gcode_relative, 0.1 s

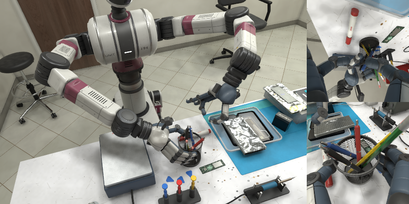R 735 98 73, 32 82 -47, 93 -36 0, 74, tips 0 -48 145, 23 43 147, 0 44 147, -23 44 147. L 665 197 106, 15 -58 -80, 98 19 5, 26, tips 0 23 129, 23 -99 133, 0 -21 131, -23 -99 133. Camera 1143 -87 670, -74 15 -66, 26 96 -8

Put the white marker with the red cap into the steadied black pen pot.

T1 G91 G1 X0.0 Y0.1 Z0.0 A0.0 B0.0 C0.0 S58.6
T2 G91 G1 X-2.0 Y4.8 Z-7.3 A2.7 B1.7 C-2.9 S26.5
